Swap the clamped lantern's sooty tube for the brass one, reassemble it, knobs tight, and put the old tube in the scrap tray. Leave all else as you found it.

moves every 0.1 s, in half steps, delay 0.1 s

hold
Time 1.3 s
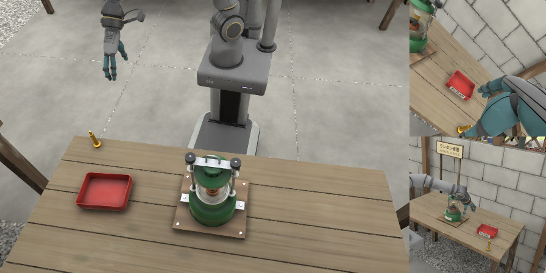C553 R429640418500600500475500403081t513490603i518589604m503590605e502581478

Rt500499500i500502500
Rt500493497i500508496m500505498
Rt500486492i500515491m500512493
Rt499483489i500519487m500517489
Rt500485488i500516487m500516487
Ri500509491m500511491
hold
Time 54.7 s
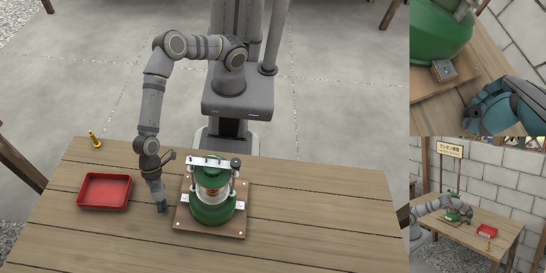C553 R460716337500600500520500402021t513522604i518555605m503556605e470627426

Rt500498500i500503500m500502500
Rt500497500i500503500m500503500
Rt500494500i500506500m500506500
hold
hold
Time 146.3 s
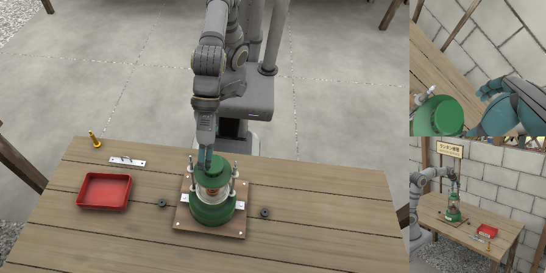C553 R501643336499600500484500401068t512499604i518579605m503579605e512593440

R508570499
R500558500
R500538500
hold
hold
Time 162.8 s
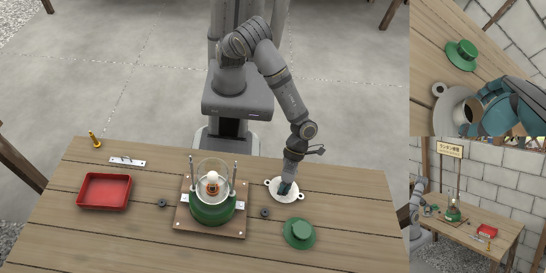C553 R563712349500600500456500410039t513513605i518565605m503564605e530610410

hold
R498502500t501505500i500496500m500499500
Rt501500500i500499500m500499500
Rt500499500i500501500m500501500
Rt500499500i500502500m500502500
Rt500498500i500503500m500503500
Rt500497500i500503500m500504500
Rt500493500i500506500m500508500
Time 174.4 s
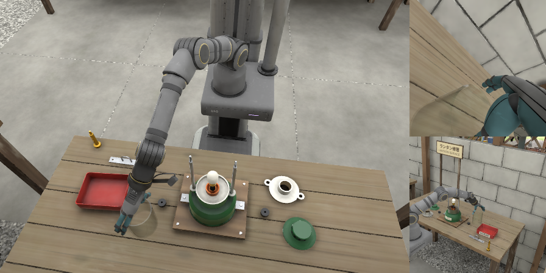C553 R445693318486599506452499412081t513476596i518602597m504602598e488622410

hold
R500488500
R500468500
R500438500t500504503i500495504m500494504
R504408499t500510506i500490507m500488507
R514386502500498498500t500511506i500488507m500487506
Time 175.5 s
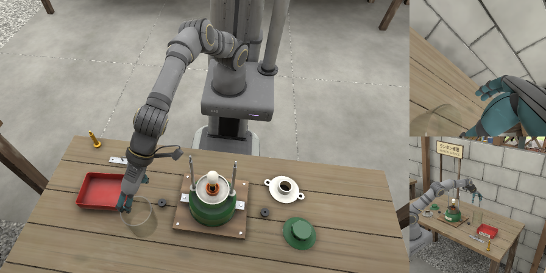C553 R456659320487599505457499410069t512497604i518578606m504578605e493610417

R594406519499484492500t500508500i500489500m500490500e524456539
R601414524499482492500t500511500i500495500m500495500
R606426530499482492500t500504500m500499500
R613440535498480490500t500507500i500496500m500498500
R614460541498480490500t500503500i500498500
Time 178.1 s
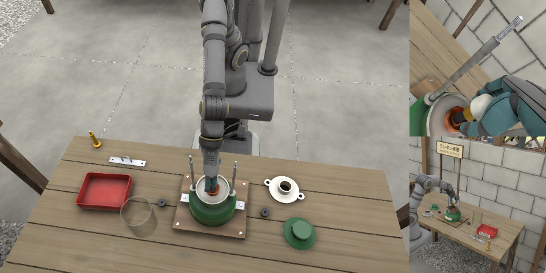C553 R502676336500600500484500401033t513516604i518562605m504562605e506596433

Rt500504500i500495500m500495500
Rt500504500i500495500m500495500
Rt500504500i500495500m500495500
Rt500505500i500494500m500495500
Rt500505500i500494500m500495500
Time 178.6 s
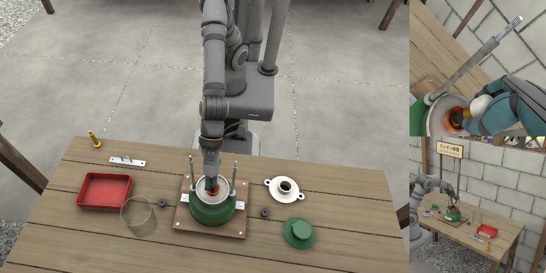C553 R502676336500600500484500401019t513522605i518554606m504553605e506596433

Rt500499500i500499500m500497500
Rt500504499i499497499m500499499
Rt501509497i499494497m500498498
hold
Rt500510498i500493498m500497499
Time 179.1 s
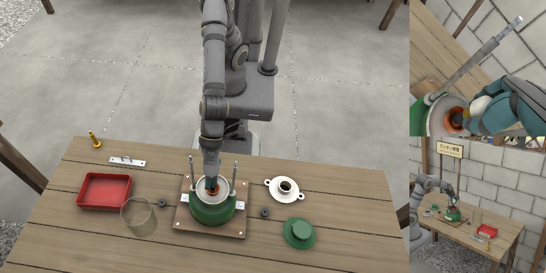C553 R502676336500600500484500401016t513524604i517552605m504552605e506596433

hold
hold
hold
hold
hold
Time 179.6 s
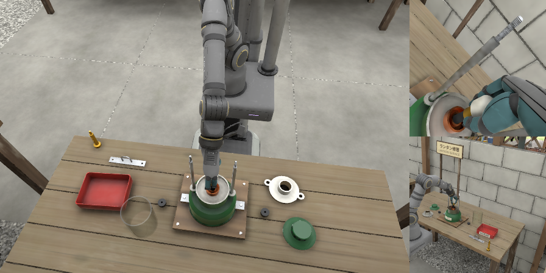C553 R502676336500600500484500401015t513524605i518552606m503552605e506596433

R498492498
R497482496
R499464496
R500446498
R502420498
R505400493e508492523
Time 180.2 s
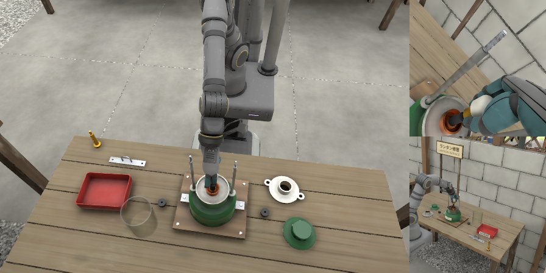C553 R502670335500600500484500401015t512524605i518552606m503552605e507595435

R516388483500498500500
R526388472
R540408457500496500500
R552438447
R567478437500496500500
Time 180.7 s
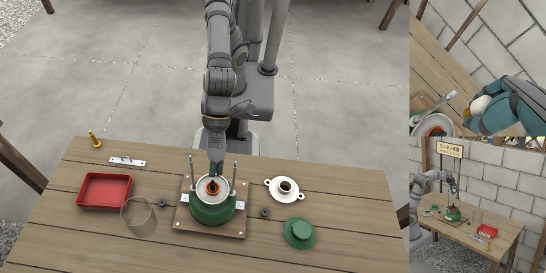C553 R507648330500600500486500401015t512524605i518552606m503552605e508595433

R580512431
R584546430500496500500
R587572434498496500500
R580592443498496500500
R575604452498496500500
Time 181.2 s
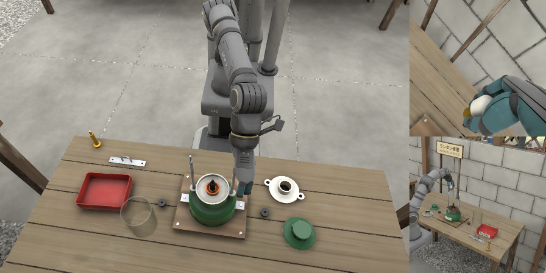C553 R524655316500600501488501401015t512524605i518552606m503552605e510604418

R567614461
R557620467t502508498m500496499
R550624472500498498500
R543628477e520552450
R534632482500498500500e519554454
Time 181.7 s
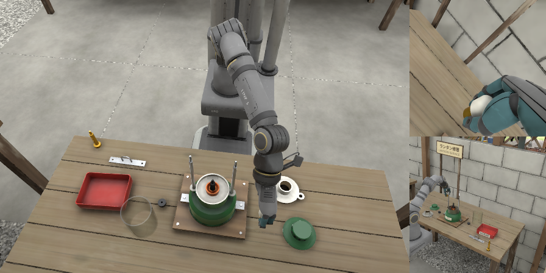C553 R537680308500600501490501400015t513524605i518552606m503551606e515614406

R526632488498498500500e522556458
R519630491
R513622494
R508600497
R502574500
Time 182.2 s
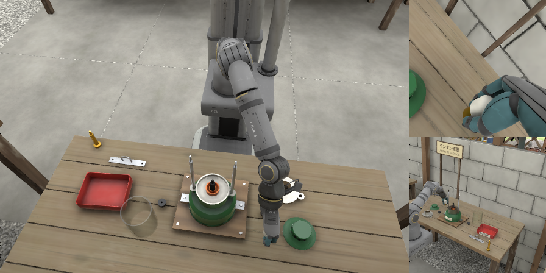C553 R542705306500600500491500400015t513524605i518551606m503551606e519624399

R498548500
R498530502
R498514500
Rt500509497
R500500500
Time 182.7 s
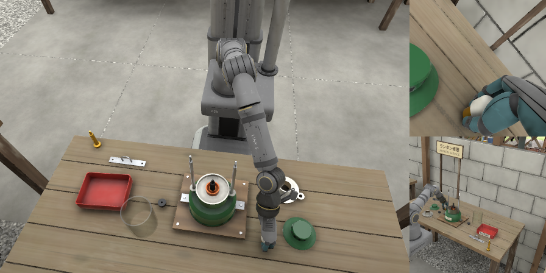C553 R543716306500600500491500400015t513524605i518551606m503551606e522629396

hold
hold
Rt500507499i499495499m500498499
Rt500502500i500499500m500499500
Rt500499500i500501500m500501500
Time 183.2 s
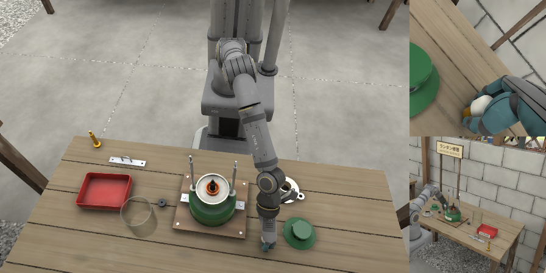C553 R543716306500600500491500400015t513523604i518551606m503551605e522629396

Rt500499500i500501500m500502500
Rt500499500i500502500m500502500
Rt500498500i500503500m500503500
Rt500495500i500507500m500507500
Rt500489500i500512500m500512500
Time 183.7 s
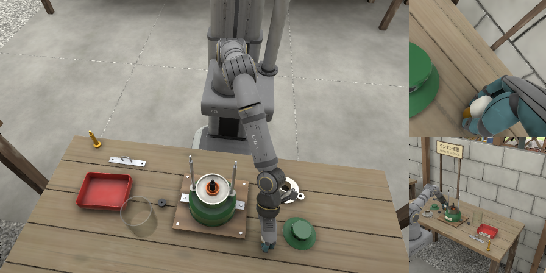C553 R543716306500600500491500400020t513522605i518554606m503554606e522629396

Rt500490500i500512500m500512500
Rt500494500
hold
hold
hold
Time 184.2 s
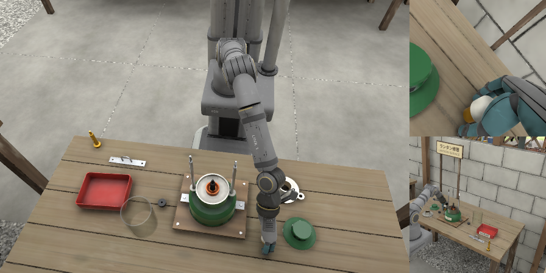C553 R543716306500600500491500400043t513511605i518567606m503567606e522629396

hold
R498496500
R498478500
R498454500t500498500i500502500m500502500
R498420500t500495500i500505500m500505500
R498394500
R496376503
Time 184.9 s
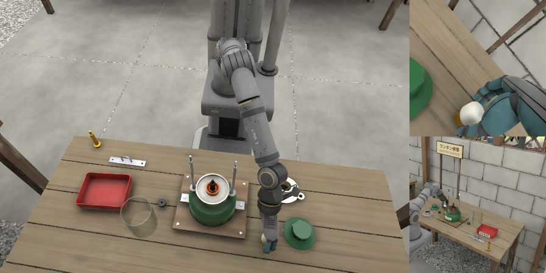C553 R542708305500600500491500400049t513509605i518570606m503570606e521626398

R493368505
R487364508
R477364510e473456535
R470368515
R462370518500502500500
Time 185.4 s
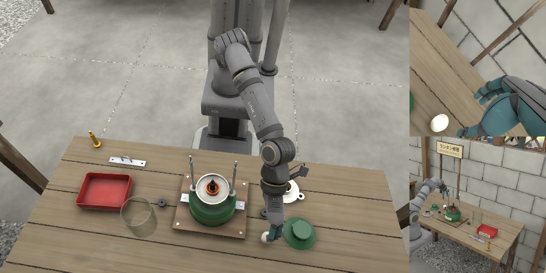C553 R539677307500600500491500400053t512507605i518572606m503572606e515613406

R455374525
R448376529
R439384536502502500500
R432390541502504500500
R421402551
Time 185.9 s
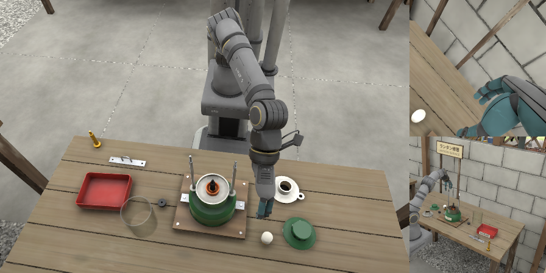C553 R530654312500600500490500401053t512507605i518572606m503572606e512606414

R416416558500504500500
R413442564500504500500
R416468568
R423506565502504500500
R434538559502504500500
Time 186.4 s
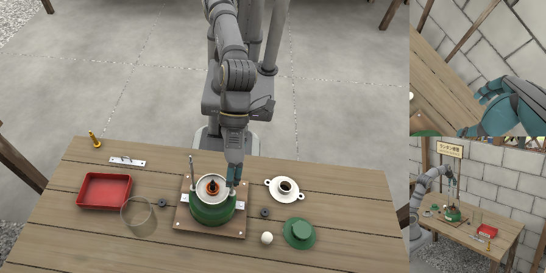C553 R511640327500600500487500401053t512507605i518572606m503572606e508596431

R447576551
R458602541500502500500e497490529
R470622529500502500500e487498510
R481630519
R491632509
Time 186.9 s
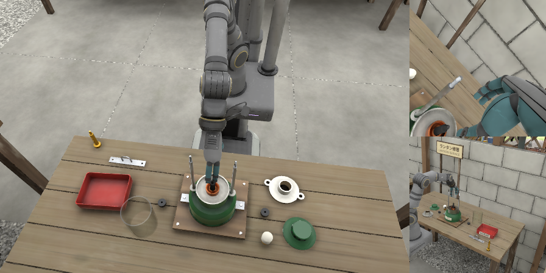C553 R502661335500600500485500401053t512507605i518572606m503572606e507594437

R497630505
R498616502
R500596500
R500570500
R500546500
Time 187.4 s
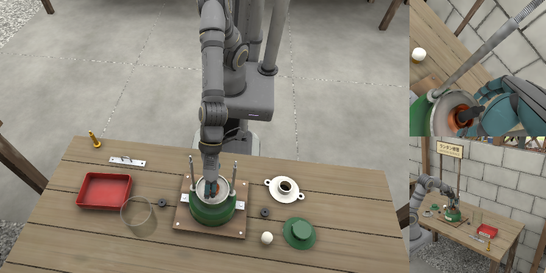C553 R502684335500600500485500401053t512507605i518572606m503572606e505598429

R498524500
R498510500
hold
Rt500503500m500497500
Rt500505500i500498500m500495500
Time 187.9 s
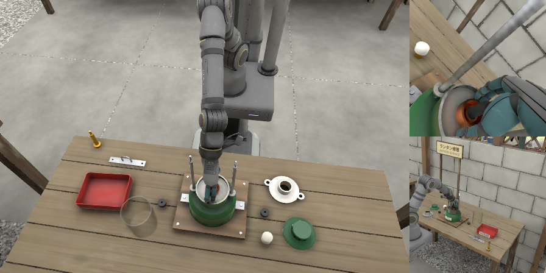C553 R502688336500600500485500401053t512507605i518572606m503572606e505598428

Rm500495500
Rt500504500m500494500
Rt500504500i500497500m500494500
Rt500504500m500494500
Rt500504500i500497500m500494500
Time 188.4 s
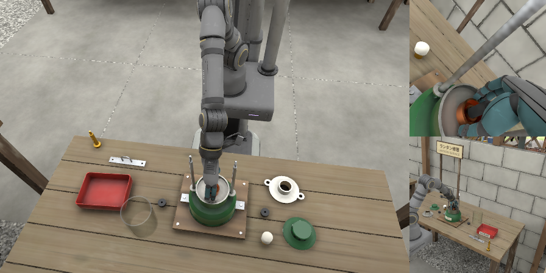C553 R502688335500600500485500401042t513512605i518569606m503564606e505598428

Rt500499500i500496500m500499500
Ri500495499m500500499
Ri500494499
Ri500494500
Ri500498500
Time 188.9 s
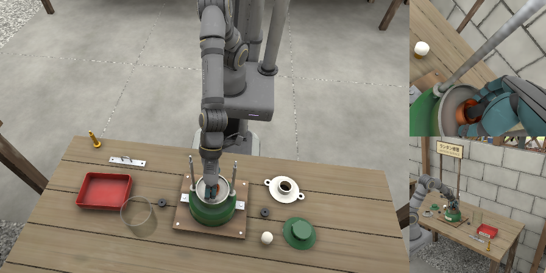C553 R502688335500600500485500401039t513511605i518563605m503563605e505598428

Rt500505500m500498500
Rt501510499i500497499m500497500
Rt501512498i499495499m500497499
Rt501511498i499493499m500496499
Rm501495499
Rt500507499i500494499m501496499
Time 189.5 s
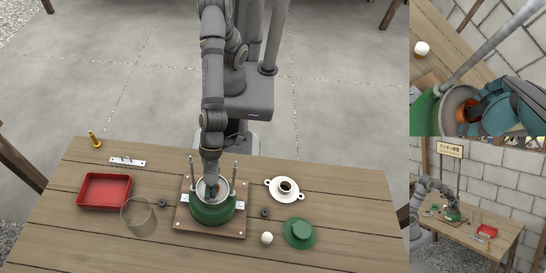C553 R502688335500600500485500401036t513514604i517563605m503562605e505598428

hold
Ri500495499
hold
R498496500
R498488498
R496474499
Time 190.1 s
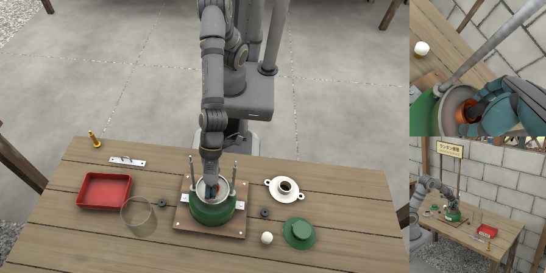C553 R502687335500600500485500401036t513513604i518562605m504561605e505598428

R498456498
R498438500
R500424500
R500416500
R500412500
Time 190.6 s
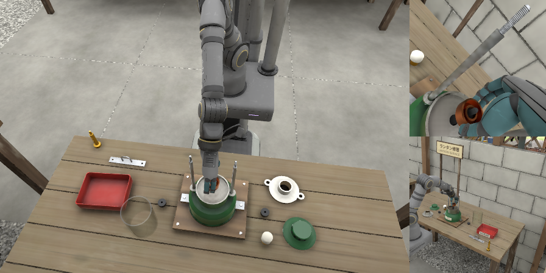C553 R501674335500600500485500401036t513513604i518562605m504561605e505596433

R498404500t500509499i500495499
R494388501t500510499i500494499
R488374504500498500500t500511499
R481366507500496500500
R468376513500492500500m500496499
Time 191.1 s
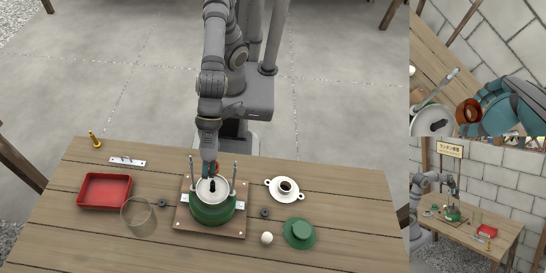C553 R500651336500600500486500401036t513513605i518562605m504561605e509593440

R454396517500490500500e492498515
R439430524502486500500
R428466532502484500500
R419508539500482500500
R412546544500480500500
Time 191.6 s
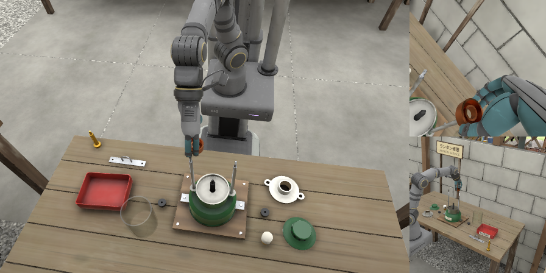C553 R487637341500600500496500400036t513513605i518562605m503561605e507593443

R413576548500478500500
R417596550500480500500t501507499i499495499m500497499
R425608548500482500500
R433616547500484500500t501509499
R440620544500484500500t500508499
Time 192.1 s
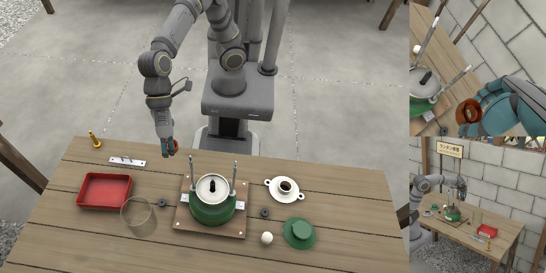C553 R470657352500600500510500400036t513513605i518562605m503561605e499595446

R448624541502484500500t500509499e427532512
R454626540502486500500t500510499
R459630537500488500500t501511499i500494500
R465632532500490500500i500494499
R470634527500490502500i500493499
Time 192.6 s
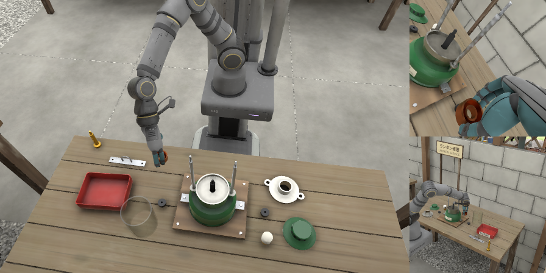C553 R460684360500600500520500402036t513513605i518563606m503561605e483603448

R477632522m500496500
R486630514500494502500
R493614509500498500500
R497592505
R498564502
